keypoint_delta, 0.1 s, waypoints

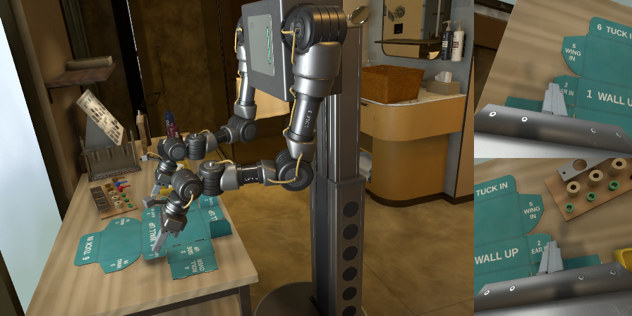R -373 587 1225, -53 84 -13, -24 -1 97, 0. L -288 586 894, -52 84 -14, -25 0 97, 0. Base. Camera 641, -3 35 94, 100 9 0

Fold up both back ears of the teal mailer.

R497537514502500494499500503 L503537487502500499502500500 B500500500
